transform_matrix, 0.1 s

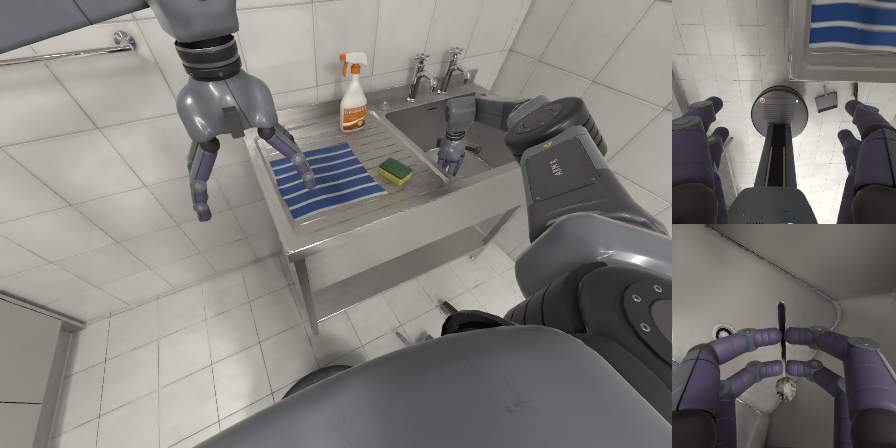R 629 -752 798, -6 -22 -97, -50 85 -16, 2, tips 22 -11 156, 22 10 156, -22 10 156, -22 -10 156. L 451 -34 1154, 0 0 -100, 0 -100 0, 151, tips 22 88 176, 22 -88 176, -22 -88 176, -22 88 176. Camera 119 -31 1439, 57 -26 -78, -41 -91 0
right matrix: -0.861 -0.505 -0.063 0.629 -0.481 0.848 -0.222 -0.752 0.165 -0.161 -0.973 0.798; gripper: 0.002; thumb: 0.022 -0.011 0.156; index: 0.022 0.010 0.156; middle: -0.022 0.010 0.156; ring: -0.022 -0.010 0.156
left matrix: 1.000 0.000 -0.001 0.451 0.000 -1.000 0.000 -0.034 -0.001 0.000 -1.000 1.154; gripper: 0.151; thumb: 0.022 0.088 0.176; index: 0.022 -0.088 0.176; middle: -0.022 -0.088 0.176; ring: -0.022 0.088 0.176

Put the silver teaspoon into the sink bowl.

right matrix: -0.861 -0.505 -0.062 0.624 -0.481 0.848 -0.222 -0.756 0.164 -0.161 -0.973 0.785; gripper: 0.000; thumb: 0.022 -0.009 0.154; index: 0.022 0.005 0.154; middle: -0.022 0.005 0.153; ring: -0.022 -0.005 0.153
left matrix: 1.000 0.000 -0.001 0.451 0.000 -1.000 0.000 -0.033 -0.001 0.000 -1.000 1.154
